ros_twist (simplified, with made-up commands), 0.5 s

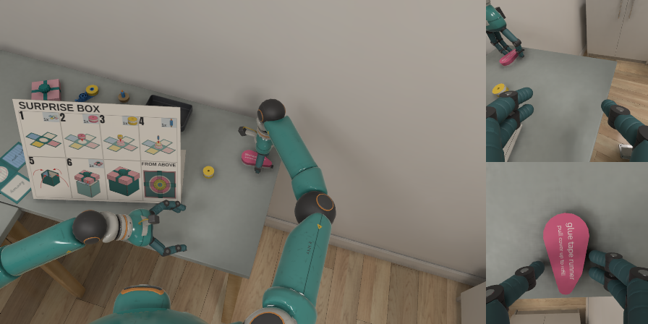R 608 -340 20, -1 1 -100, 92 -39 -1, 55, tips 0 -37 145, 12 35 147, -12 35 147. L 372 -79 98, 15 -81 -57, -97 -2 -22, 85, tips 0 52 146, 12 -50 147, -12 -50 147. Base. Camera -40 -117 1077, 52 -13 -85, -13 -99 8

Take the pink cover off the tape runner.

right_twist: {linear: {x: 0.000, y: 0.000, z: 0.000}, angular: {x: 0.00, y: 0.00, z: 0.00}}
right_gripper: {position: 0.045}
right_thumb: {thumb_x: 0.000, thumb_y: 0.010, thumb_z: 0.000}
right_index: {index_x: 0.000, index_y: -0.011, index_z: 0.000}
right_middle: {middle_x: 0.000, middle_y: -0.011, middle_z: 0.000}
left_twist: {linear: {x: 0.000, y: 0.000, z: 0.000}, angular: {x: 0.00, y: 0.00, z: 0.00}}
left_gripper: {position: 0.085}
left_thumb: {thumb_x: 0.000, thumb_y: 0.000, thumb_z: 0.000}
left_index: {index_x: 0.000, index_y: 0.000, index_z: 0.000}
left_middle: {middle_x: 0.000, middle_y: 0.000, middle_z: 0.000}
cmd_vel: {linear: {x: 0.000, y: 0.000}, angular: {z: 0.000}}
